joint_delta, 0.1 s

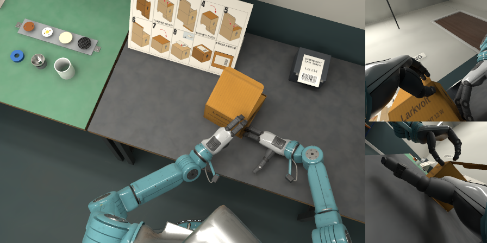R joints 38 15 -41 52 105 -51 -93, 513 -42 810, 14 46 -88, 23 84 48, 57, tips 119 18 57, 21 91 123, 4 89 122. L joints 13 21 -45 92 54 25 -35, 505 29 952, 81 -45 -38, -33 18 -93, 31, tips 15 -24 124, 21 -69 125, 4 -70 125. Torso joints 369. Base. Camera 90 83 2102, 30 11 -95, 32 -95 0

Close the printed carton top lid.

R506495491486489503507495t500500500i500496502m501493503 L502500499498500500502501t500500500i500500500m500500500
